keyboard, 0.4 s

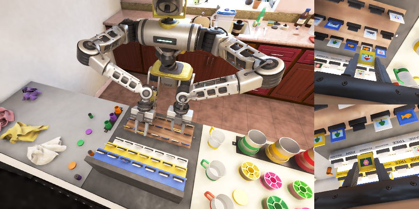R -101 629 357, -18 84 -52, 95 0 -32, 38. L 80 622 365, -6 98 -20, 95 0 -32, 38. Base. Camera 714, -2 76 65, 100 3 0

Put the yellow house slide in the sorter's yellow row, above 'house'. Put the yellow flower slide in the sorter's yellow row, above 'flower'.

R> a20 r27 s57 x4 L> a29 r22 s84 x4
